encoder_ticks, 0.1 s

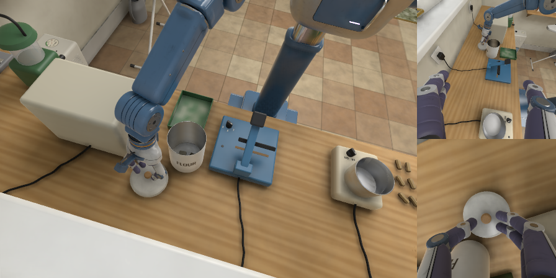R joints 105 19 43 -3 -50 90, 717 -421 61, 18 -2 -98, -29 -96 -3, 32, tips 0 -25 145, 12 24 146, -12 24 146. L joints 147 7 73 44 -76 -9, 627 103 403, 7 -74 -67, -99 -12 2, 126, tips 0 75 145, 12 -74 147, -12 -74 147. Torso joints 777. Camera 888 -252 667, -47 -5 -88, -26 96 9
3243,2267,2534,2011,1476,3070,32,0,-25,145,12,24,146,-12,24,146,3721,2123,2880,2550,1185,1947,126,0,75,145,12,-74,147,-12,-74,147,777

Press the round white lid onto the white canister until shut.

3224,2265,2519,2020,1483,3065,33,0,-26,145,12,24,146,-12,25,146,3721,2124,2881,2550,1185,1947,126,0,75,145,12,-74,147,-12,-74,147,777
